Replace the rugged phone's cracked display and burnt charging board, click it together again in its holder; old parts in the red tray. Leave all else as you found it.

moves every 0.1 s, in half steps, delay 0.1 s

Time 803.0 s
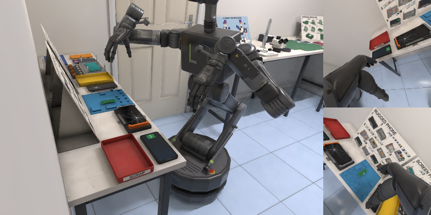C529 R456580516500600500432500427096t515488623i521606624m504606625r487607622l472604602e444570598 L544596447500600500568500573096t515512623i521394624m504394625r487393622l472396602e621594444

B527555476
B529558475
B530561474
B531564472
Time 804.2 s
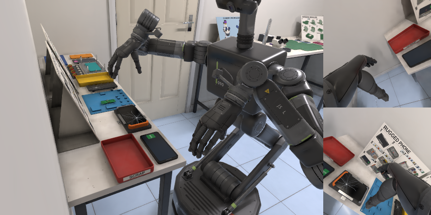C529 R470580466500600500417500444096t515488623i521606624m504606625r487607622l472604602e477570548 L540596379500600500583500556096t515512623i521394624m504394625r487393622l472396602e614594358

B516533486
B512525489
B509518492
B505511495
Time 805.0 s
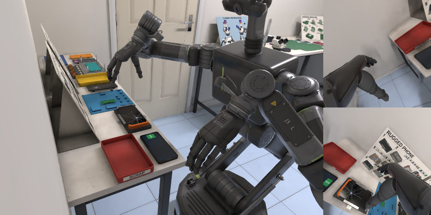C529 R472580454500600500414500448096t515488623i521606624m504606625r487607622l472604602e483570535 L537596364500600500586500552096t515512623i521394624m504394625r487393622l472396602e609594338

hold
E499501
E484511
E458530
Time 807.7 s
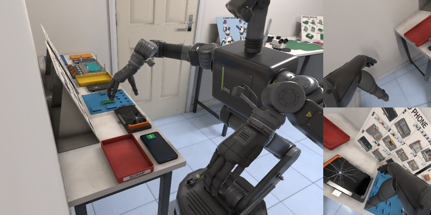C529 R465610476500600500413501451096t515488623i521606624m504606625r487607622l472604602e500579565 L546596349500600500586500552096t515512623i521394624m504394625r487393622l472396602e632585336

R502504500
hold
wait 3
R502496500 L504496502
R502494500
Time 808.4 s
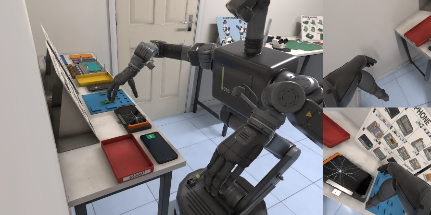C529 R465613476500600500413500452096t515488623i521606624m504606625r487607622l472604602e500579565 L546596349500600500586500552096t515512623i521394624m504394625r487393622l472396602e632585336

hold
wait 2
Rm500499500
Ri498500500m500485500r500492501l500499501
Ri496500500m500453485r500462496l502480507
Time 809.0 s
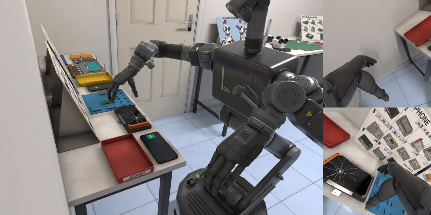C529 R465613476500600500413500452096t515488623i521606624m504606625r487607622l472604602e500579565 L546596349500600500586500552096t515512623i521394624m504394625r487393622l472396602e632585336

Ri495500500m501446465r502438471l505448498
Rm502461454r503449450l507439471
Ri498500500m502484466r503477453l505462452
Rl502489465
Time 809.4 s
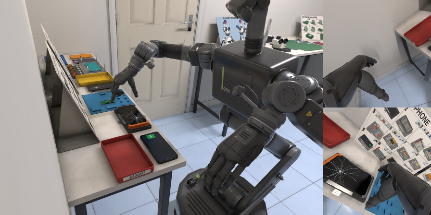C529 R465613476500600500413500452073t515488623i516604624m505548590r489544592l477550598e500579565 L546596349500600500586500552096t515512623i521394624m504394625r487393622l472396602e632585336

Rr500500492l500501484
hold
R504504498500502502500r500500499
R511510493l500500499
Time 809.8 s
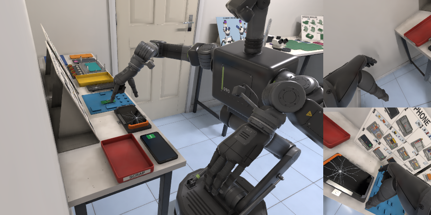C529 R465613476500600500413500452072t515488623i515606624m506543575r490540567l479539561e500579565 L546596349500600500586500552096t515512623i521394624m504394625r487393622l472396602e632585336

R513518491
R509522493
R504520498
R502514500
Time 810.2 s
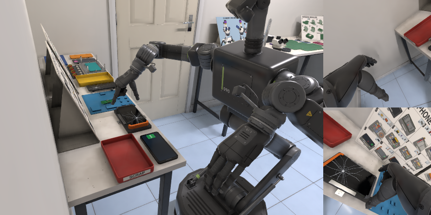C529 R467615475500600500412500452072t515488623i515606624m506543575r490540566l478539560e500581564 L546596349500600500586500552096t515512623i521394624m504394625r487393622l472396602e632585336

hold
hold
hold
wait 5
R502508500
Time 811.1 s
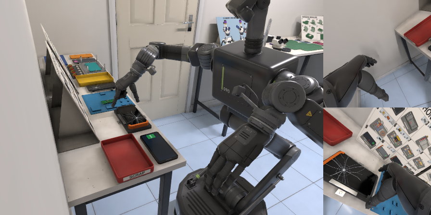C529 R467618475500600500412500452072t515488623i515606624m506543575r490540566l478539560e500581564 L546596349500600500586500552096t515512623i521394624m504394625r487393622l472396602e632585336

R502518502
R504524502
R502520502
R502516500
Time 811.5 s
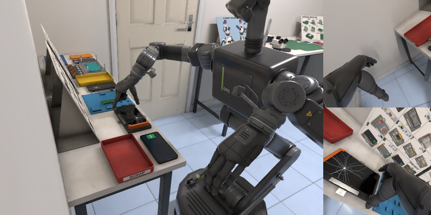C529 R467621475500600500412500452072t515488623i515606624m506543575r490540566l478539560e500582565 L546596349500600500586500552096t515512623i521394624m504394625r487393622l472396602e632585336

R502512500
R502506500
hold
hold
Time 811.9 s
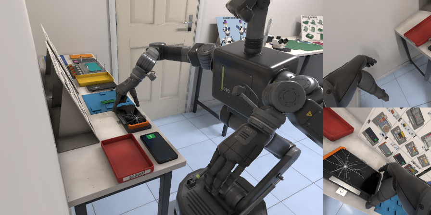C529 R467624475500600500412500452072t515488623i515606624m506543575r490540566l478539560e501582565 L546596349500600500586500552096t515512623i521394624m504394625r487393622l472396602e632585336

Rt500503501i500498501
Rt500508502i500492502
Rt500511501i500488501
Rt500509501i500492501
Rt500504501i500497501m500500499r500500499l501500499
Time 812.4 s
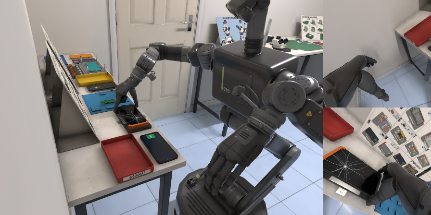C529 R467624475499600500412500452061t515495625i515598626m506543575r490540566l478539560e501582565 L546596349500600500586500552096t515512623i521394624m504394625r487393622l472396602e632585336

Rt500506502i500496502m500500497r500500497l501500497
Rt500511501i500490501
Rt500511501i500487501m500500497r500500497l500500497
Rt500512501i500487501m500500497r500500497
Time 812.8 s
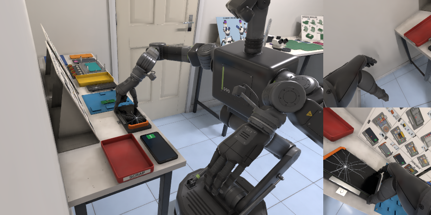C529 R467624475499600500412500452058t515497625i515597626m506543572r490540564l479539558e501582565 L546596349500600500586500552096t515512623i521394624m504394625r487393622l472396602e632585336

Rt500513501i500487501m500500497l500501498
Rt500515501i500486502m500500497r500501498l500501498
R502496500t500516501i501484502m500500497
R502494500
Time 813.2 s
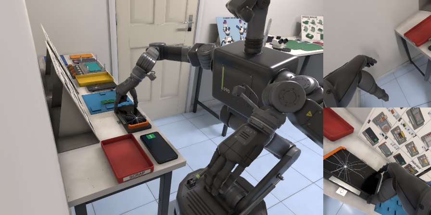C529 R467624475500600500412500452057t515498625i515596626m506543568r490540561l479540555e501582565 L546596349500600500586500552096t515512623i521394624m504394625r487393622l472396602e632585336

R500494500t500518501i501481501m500501498r499501498l500501498
R500492500
R502490500t501520501i501479501m500501498r500501498
R502488500t501522501i501479501r500501498
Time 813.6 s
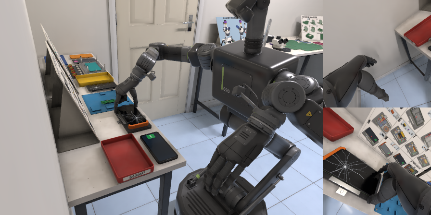C529 R467624475500600500412500452056t515498625i515595626m506544566r490542559l478541553e500583565 L546596349500600500586500552096t515512623i521394624m504394625r487393622l472396602e632585336

R502488500t501523500i501477501l500501499
R502490502
R502494502
R500494502t501524501m500500499r500501499l500500499
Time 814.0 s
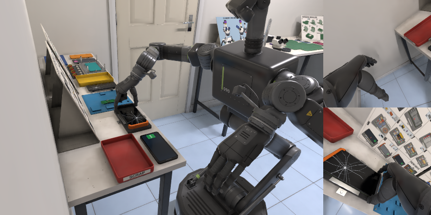C529 R467622475499600500412500452056t515499625i515595626m506545564r490542557l478542552e500582565 L546596349500600500586500552096t515512623i521394624m504394625r487393622l472396602e632585336

R502494500
R502494500
R502492500
R502490502
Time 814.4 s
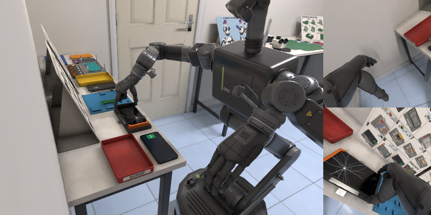C529 R467621475500600500412500452056t515499625i515595626m506545563r490543556l478542551e500582565 L546596349500600500586500552096t515512623i521394624m504394625r487393622l472396602e632585336

R502484502
R502480502
R502484500
hold
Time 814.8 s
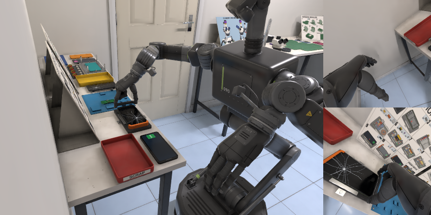C529 R467619475500600500412500452056t515499625i515595626m506545563r490543556l478542551e500581565 L546596349500600500586500552096t515512623i521394624m504394625r487393622l472396602e632585336

hold
hold
R489494509
R476492520
R457492536500502500500
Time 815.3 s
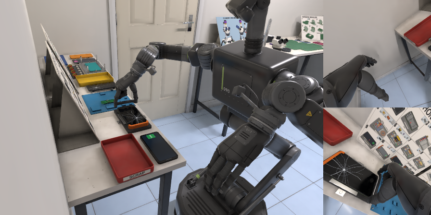C529 R466618475500600500412500452056t515499625i515595626m506545563r490543556l478542551e500581565 L546596349500600500586500552096t515512623i521394624m504394625r487393622l472396602e632585336

R442496549
R422496561
R414498567
R412498571
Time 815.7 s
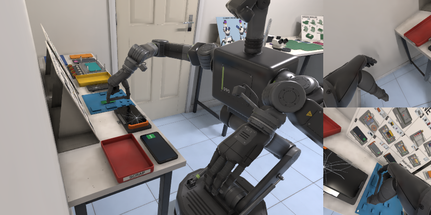C529 R455617484500600500412500453056t515499625i515595626m506545563r490543556l478542551e504578569 L546596349500600500586500552096t515512623i521394624m504394625r487393622l472396602e632585336

R414500571500502502500
R420512563
R435526553
R459536535
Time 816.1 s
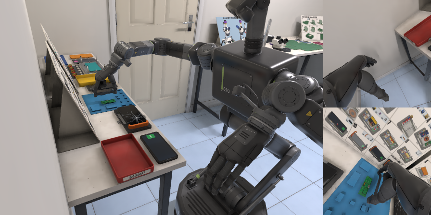C529 R438618497500600500411500454056t515499625i515595626m506545563r490543556l478542551e506577571 L546596349500600500586500552096t515512623i521394624m504394625r487393622l472396602e632585336

R480536516
R496528504
R500516500
R502506500
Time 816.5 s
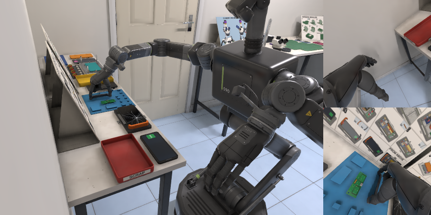C529 R432625501500600500411500454056t515499625i515595626m506545563r490543556l478542551e506578571 L546596349500600500586500552096t515512623i521394624m504394625r487393622l472396602e632585336

Rt500518501i501482501
Rt500506501i500494501
Rt500499500i500501500
Rt500499500i500501500
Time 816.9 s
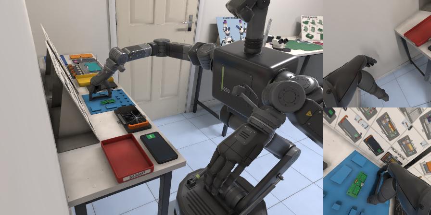C529 R432627501499600500411500454057t515498625i515595626m506545563r490543556l478542551e506579571 L546596349500600500586500552096t515512623i521394624m504394625r487393622l472396602e632585336

Rt500499500i500501500
Rt500498500i500502500
Rt500495499i500504499m500500502r500499501l500499501
Rt500494499i500504499m500499505r500500503
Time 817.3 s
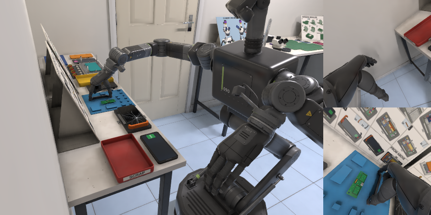C529 R432627501499600500411500454061t515496625i515598626m506545563r490543556l478542551e506579571 L546596349500600500586500552096t515512623i521394624m504394625r487393622l472396602e632585336

Rt500496499i500503499m500498507r500498506l501498505
Ri500502500m500499507r500499503l501499503
Rm500500505r500497504l501499505
Rm500501503r500499505l501499504
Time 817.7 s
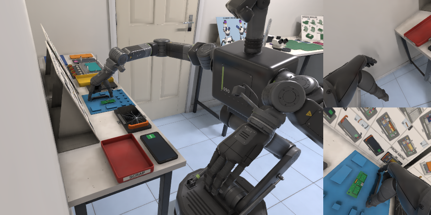C529 R432627501499600500411500454067t515490624i515602625m506543570r490542561l478540554e506579571 L546596349500600500586500552096t515512623i521394624m504394625r487393622l472396602e632585336

Rl500499504
Rm500500501r500500502l500500502
Rr500500501
hold
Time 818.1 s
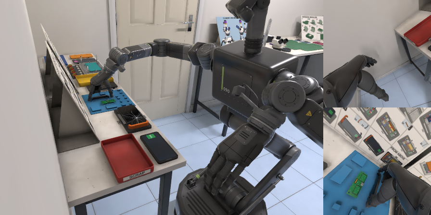C529 R432627501499600500411500454068t515490623i515603625m506543574r490540566l479539560e506579571 L546596349500600500586500552096t515512623i521394624m504394625r487393622l472396602e632585336

hold
R502498500
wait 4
R502486500
R502476500
R502468500
R504468498
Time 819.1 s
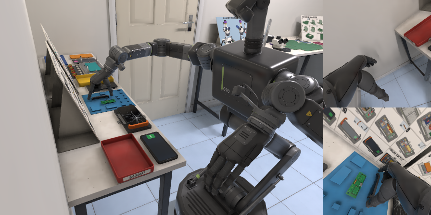C529 R432625501499600500411499454068t515490623i515603625m506543574r490540566l479539560e506578571 L546596349500600500586500552096t515512623i521394624m504394625r487393622l472396602e632585336

R515464485
R531466469
R551476444t500498499i500503499
R569486424e483504484
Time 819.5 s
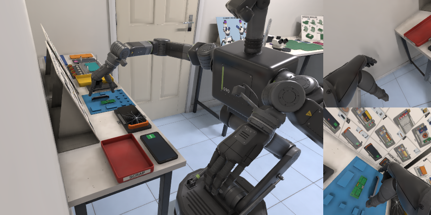C529 R434619499499600500411499454068t515490623i515603625m506543574r490540566l479539560e506578571 L546596349500600500586500552096t515512623i521394624m504394625r487393622l472396602e632585336

R580494411t500498500
R582498407
R582498407
R582498409500498498500
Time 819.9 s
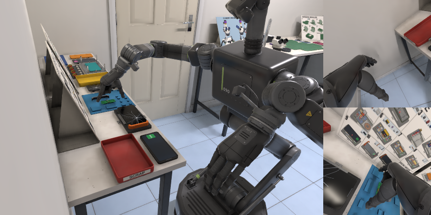C529 R451617480499600500411499454072t515488623i515606624m506543574r490540566l479539560e501580566 L546596349500600500586500552096t515512623i521394624m504394625r487393622l472396602e632585336

R584498409
R584498407
R584498407
R582498409
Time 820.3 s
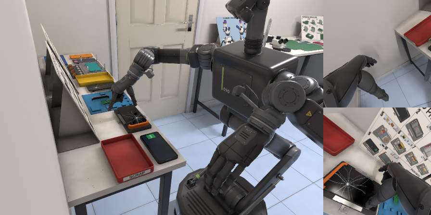C529 R467617462500600500412500453072t515488623i515606624m506543574r490540566l479539560e493585553 L546596349500600500586500552096t515512623i521394624m504394625r487393622l472396602e632585336

R576498416
R567496428498500500500
R551498446
R533498467
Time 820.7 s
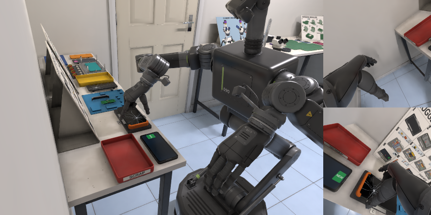C529 R480617447500600500412500453072t515488623i515606624m506543574r490540566l479539560e485590534 L546596349500600500586500552096t515512623i521394624m504394625r487393622l472396602e632585336

R515502485
R504504496
R500504502
hold
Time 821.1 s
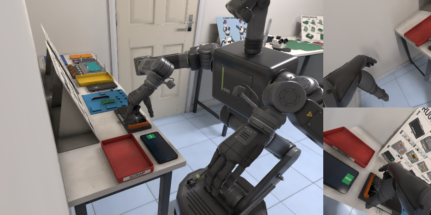C529 R484618442500600500412500453072t515488623i515606624m506543574r490540566l479539560e484591527 L546596349500600500586500552096t515512623i521394624m504394625r487393622l472396602e632585336

hold
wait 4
R502508502500498500500
R502516502
R502522502
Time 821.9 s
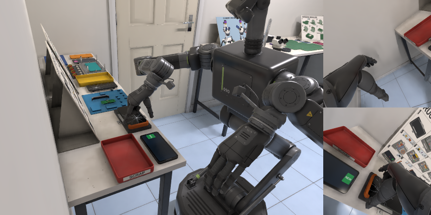C529 R484619443500600500412500453072t515488623i515606624m506543574r490540566l479539560e484592528 L546596349500600500586500552096t515512623i521394624m504394625r487393622l472396602e632585336

R500522502
R502518502
R502512500
hold
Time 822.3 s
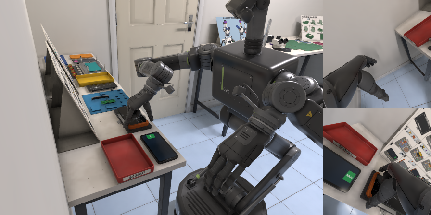C529 R484623443500600500412500452072t515488623i515606624m506543574r490540566l479539560e485594529 L546596349500600500586500552096t515512623i521394624m504394625r487393622l472396602e632585336

hold
R500500502
Rt500509502i500495502
Ri500489502
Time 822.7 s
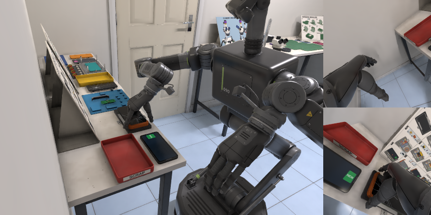C529 R484624442500600500412500452071t515488623i515606624m506543574r490540566l479539560e485594529 L546596349500600500586500552096t515512623i521394624m504394625r487393622l472396602e632585336

Rt500507501i500489502
Rt500504500i500495500
Rt500499500i499500500
Rt500508502i500491502m500500499r500500499l500500499
Rt500518502i501482502m500500497r500500497l501500497
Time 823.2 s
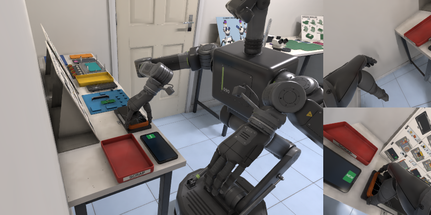C529 R484624442500600500412500452059t515496624i515597625m506543574r490540566l479539560e485594529 L546596349500600500586500552096t515512623i521394624m504394625r487393622l472396602e632585336

R502498502t500525501i501475501
R502498502m500500497r500500497l501501497
Rm500500497r500500497
Rt501522501m500500497r500500497l500500498
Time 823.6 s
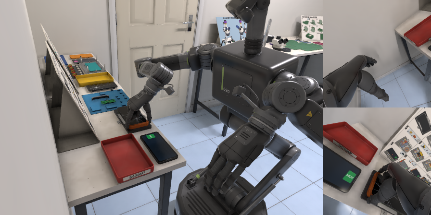C529 R484624442500600500412500452056t515498625i515595626m506543571r490540563l479539556e485594529 L546596349500600500586500552096t515512623i521394624m504394625r487393622l472396602e632585336

Rm500500497r500500497l500500498
hold
R502496502m500500497r500501497l500501498
R502494502
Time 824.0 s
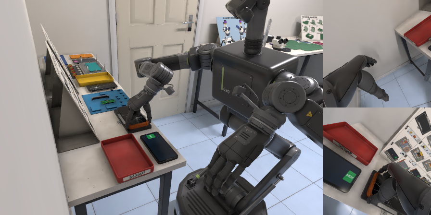C529 R484624442500600500412500452056t515498625i515595626m507543567r490540559l479540554e485594529 L546596349500600500586500552096t515512623i521394624m504394625r487393622l472396602e632585336

R502492502m500500497l500501498
R502490502m500501498r499501499
R502490502
R502488502
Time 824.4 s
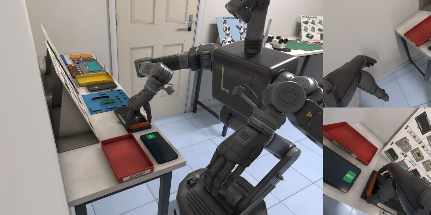C529 R484624443500600500412500452056t515498625i515595626m507544563r490541557l478541551e485594529 L546596349500600500586500552096t515512623i521394624m504394625r487393622l472396602e632585336

R502486502m500501499r500501499l500501499
R502488502
R500494502
R500494502
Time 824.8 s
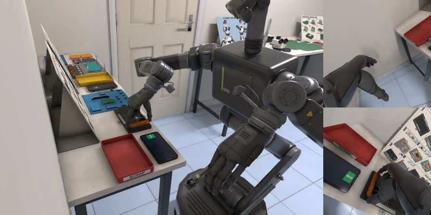C529 R484622443500600500412500452057t515498625i515595626m506545563r490542556l478542551e485593529 L546596349500600500586500552096t515512623i521394624m504394625r487393622l472396602e632585336

R500492502
R502492502
R502492502
R502488502
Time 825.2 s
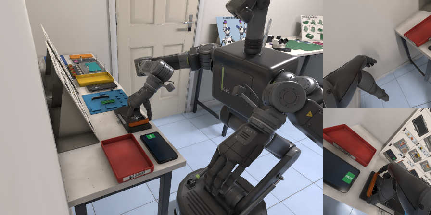C529 R484621443500600500412500452057t515498625i514594626m506545562r490542556l478542551e484593528 L546596349500600500586500552096t515512623i521394624m504394625r487393622l472396602e632585336

R500482502
R500480502
hold
hold
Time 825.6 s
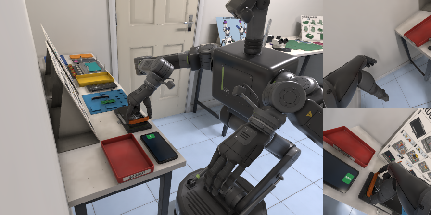C529 R484618443500600500412500452057t515498625i514594626m506545562r490542556l478542551e484591528 L546596349500600500586500552096t515512623i521394624m504394625r487393622l472396602e632585336

hold
R513496491
R524496482
R534510473
R537530471
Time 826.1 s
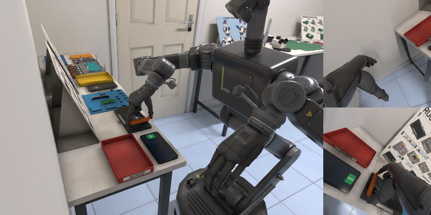C529 R486618441500600500412500452057t515498625i514594626m506545562r490542556l478542551e483591525 L546596349500600500586500552096t515512623i521394624m504394625r487393622l472396602e632585336

R528542478
R515540491
R504530500498500500500
R502518502
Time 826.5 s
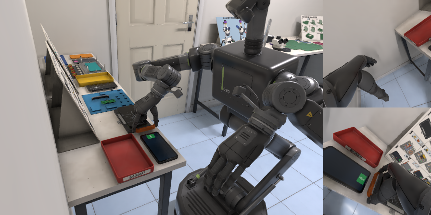C529 R492625436500600500412500452057t515498625i514594626m506545562r490542556l478542551e484596520 L546596349500600500586500552096t515512623i521394624m504394625r487393622l472396602e632585336

R500508502
Rt500517501i501483501r500501500
Rt500506501i500494501r500501500
Rt500499500i500501500r500499500
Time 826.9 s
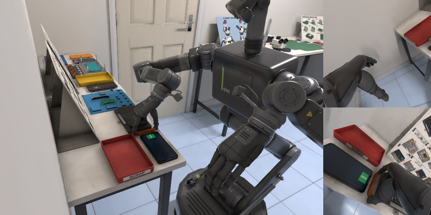C529 R492627436500600499412500452057t515498625i514594626m506545562r490542556l478542551e484597520 L546596349500600500586500552096t515512623i521394624m504394625r487393622l472396602e632585336

Rt500499500i500501500r500499500
Rt500499500i500501500
Rt500499500i500502500
Rt500497500i500503500
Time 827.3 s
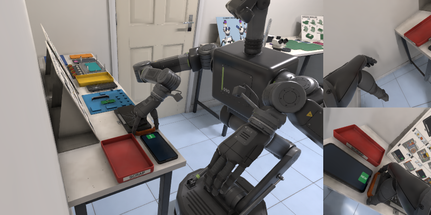C529 R492627436500600499412500452061t515495625i514597626m506545562r490542556l478542551e484597520 L546596349500600500586500552096t515512623i521394624m504394625r487393622l472396602e632585336

Rt500497500i500503500
Rt500497499i500501500
Rt500499500
hold
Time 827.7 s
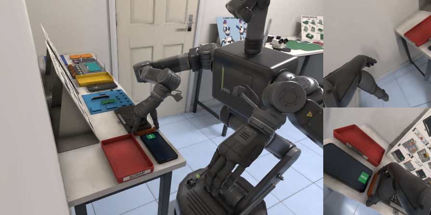C529 R492627436500600499412500452066t515492624i514600626m506545562r490542556l478542551e484597521 L546596349500600500586500552096t515512623i521394624m504394625r487393622l472396602e632585336

Rt500502501
hold
Rt500501500
hold
